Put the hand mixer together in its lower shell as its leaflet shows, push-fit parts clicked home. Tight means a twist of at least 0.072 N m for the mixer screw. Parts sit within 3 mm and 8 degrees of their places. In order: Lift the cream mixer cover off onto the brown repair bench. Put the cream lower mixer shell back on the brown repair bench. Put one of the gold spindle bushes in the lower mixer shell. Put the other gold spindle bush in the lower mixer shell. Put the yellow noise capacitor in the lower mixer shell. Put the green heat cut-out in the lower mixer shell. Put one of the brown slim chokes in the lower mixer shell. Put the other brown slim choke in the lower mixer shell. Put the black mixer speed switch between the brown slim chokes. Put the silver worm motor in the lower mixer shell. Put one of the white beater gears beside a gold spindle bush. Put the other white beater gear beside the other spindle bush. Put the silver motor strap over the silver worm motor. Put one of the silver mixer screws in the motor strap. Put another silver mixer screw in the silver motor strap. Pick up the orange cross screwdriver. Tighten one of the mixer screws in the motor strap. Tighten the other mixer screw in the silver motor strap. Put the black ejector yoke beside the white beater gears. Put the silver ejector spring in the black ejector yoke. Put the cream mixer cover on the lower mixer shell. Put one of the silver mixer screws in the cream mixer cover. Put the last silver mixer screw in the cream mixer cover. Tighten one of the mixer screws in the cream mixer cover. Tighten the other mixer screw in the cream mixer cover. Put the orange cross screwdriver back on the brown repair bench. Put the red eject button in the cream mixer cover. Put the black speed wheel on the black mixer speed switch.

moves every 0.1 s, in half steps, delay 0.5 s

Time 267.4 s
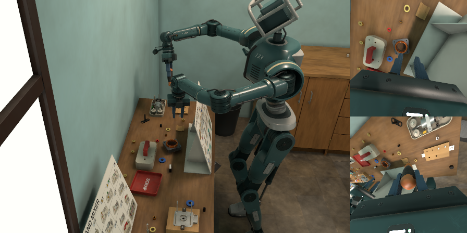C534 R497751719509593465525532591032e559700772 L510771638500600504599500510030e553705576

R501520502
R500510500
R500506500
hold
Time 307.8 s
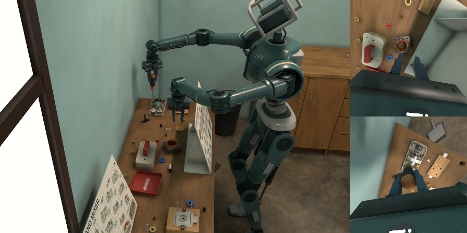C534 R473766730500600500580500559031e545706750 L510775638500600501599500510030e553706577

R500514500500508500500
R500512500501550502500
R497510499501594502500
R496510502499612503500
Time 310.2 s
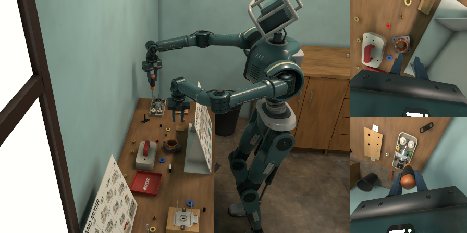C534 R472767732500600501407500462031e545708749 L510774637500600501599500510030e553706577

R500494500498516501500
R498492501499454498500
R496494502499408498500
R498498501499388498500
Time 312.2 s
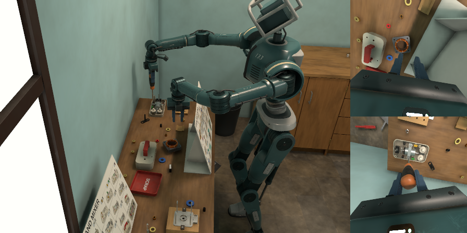C534 R472766731500600500542500409031e544707748 L510775638500600501599500510030e553706577

R503498503498384496500
R503500503501384497500
R503500501501394497500
R503500501499434498500
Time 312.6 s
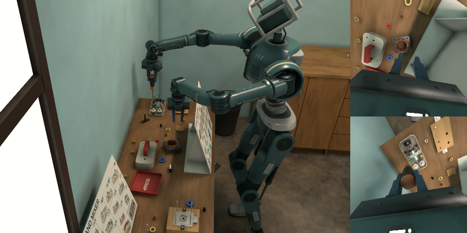C534 R472767730500600500597501475031e545706749 L510775638500600501599500510030e553706577

R500498500
R500500500500496500500
hold
hold
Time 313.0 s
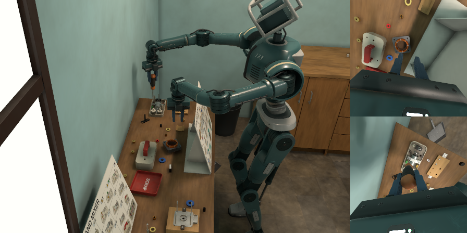C534 R473767730500600500580500560031e545706750 L510775638500600501599500510030e553706577

R500506500
R500514500500508500500
R497512499501550502500
R497510499501594502500
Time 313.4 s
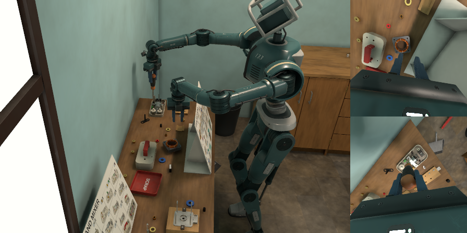C534 R473767731500600500559500581031e545706750 L510775638500600501599500510030e553706577

R496508500499612503500
R496508500499616503500
R497508499500616504500
R498508501502616504500
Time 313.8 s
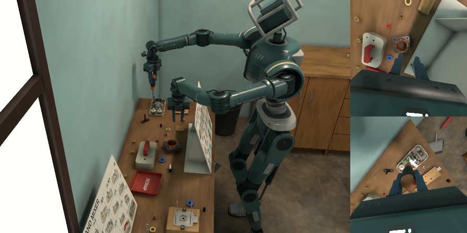C534 R473767731500600500561500579031e545706750 L510774638500600501599500510030e553706577

R496508502499618503500
R497508503499618503500
R497508503501616502500
R499508503501616502500
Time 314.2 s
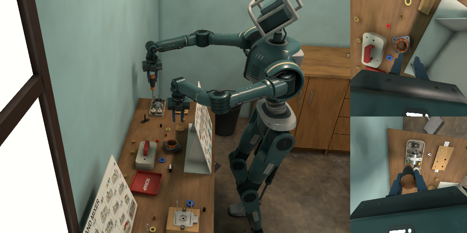C534 R472768730501600500599499513031e544707748 L510775638500600501599500510030e553706577

R499508503502616504500
R500508504500618504500
R500508504499618503500
R502508504499616503500
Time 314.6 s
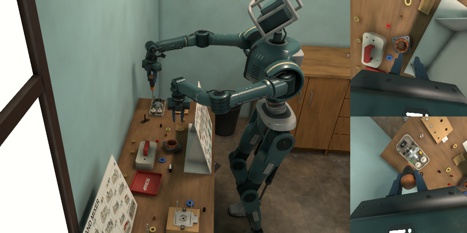C534 R472768731500600500573500431031e544707748 L510775637500600501599500510030e553706577

R503508501501616502500
R503508501501616502500
R503508501501616502500
R503510501499618503500
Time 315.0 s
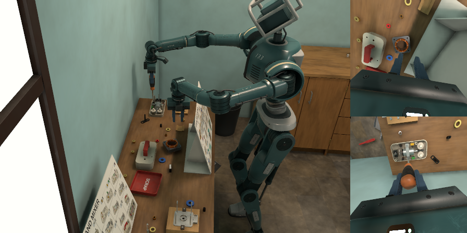C534 R472768731500600500492500400031e544708748 L510774637500600501599500510030e553706577

R503510501499618503500
R503510501499616503500
R504510498499616503500
R504508498499610503500e504498509
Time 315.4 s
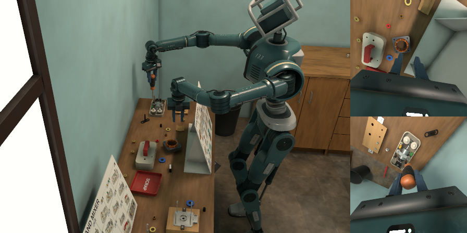C534 R472768732500600501418500443031e545708749 L510774637500600501599500510030e553706577

R502502499499568503500e501494508
R500494500500516500500
R498492501499454498500
R498494501499408498500
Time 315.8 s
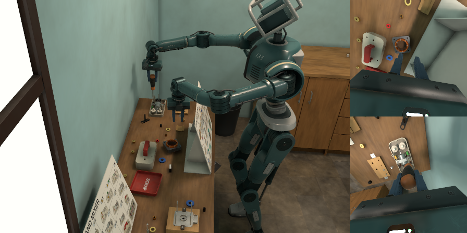C534 R473768732500600501404500528031e545709749 L510774637500600501599500510030e553706577

R496498502499390498500
R496500502499384498500
R496500500499384498500
R496498500500386500500
